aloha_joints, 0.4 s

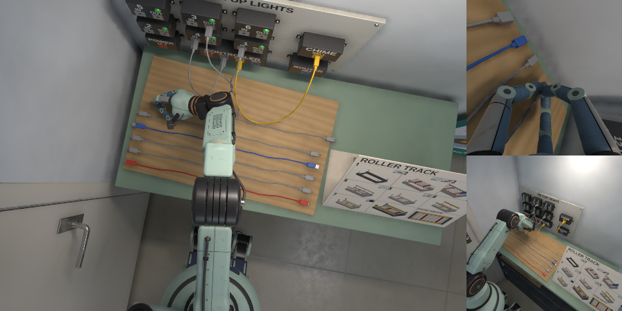R joints -7 48 83 74 58 -72, 567 287 915, 5 84 -54, 88 22 43, 5, tips 0 -14 146, 3 2 141, -11 9 145. Torso joints 270. Base. Camera 347 27 2015, 8 -1 -100, 17 -98 2
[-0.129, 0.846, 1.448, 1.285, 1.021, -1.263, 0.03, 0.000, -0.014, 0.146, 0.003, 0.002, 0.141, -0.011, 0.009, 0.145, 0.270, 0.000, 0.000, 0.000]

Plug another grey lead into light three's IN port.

[-0.243, 0.703, 1.594, 1.294, 0.901, -1.119, 0.00, 0.000, -0.003, 0.140, 0.001, 0.001, 0.139, -0.001, -0.005, 0.137, 0.270, 0.000, 0.000, 0.000]
